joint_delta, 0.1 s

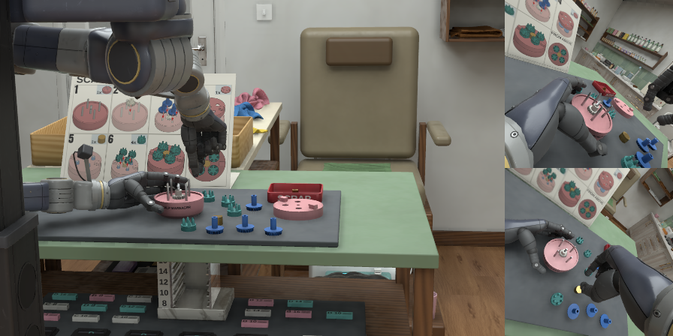R joints -59 91 102 120 -49 -59 -67, 465 -206 128, 2 0 -100, 99 -11 2, 6, tips 15 32 123, 16 61 124, 6 44 73, -10 40 65, -21 39 58. L joints 8 27 -45 60 116 -30 -28, 538 -137 52, -12 -96 -26, -97 17 -18, 96, tips 15 21 118, 21 -115 119, 4 -115 120, -12 -116 116, -28 -111 97. Torso joints 618. Base. Camera -1136 -505 485, 97 12 -22, 12 -99 -1

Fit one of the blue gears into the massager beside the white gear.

R512444557540596484460503t500497501i499503500m500500501r500500501l500500501 L500500500500500500500500t500500500i500500500m500500500r500500500l500499499 B500500500
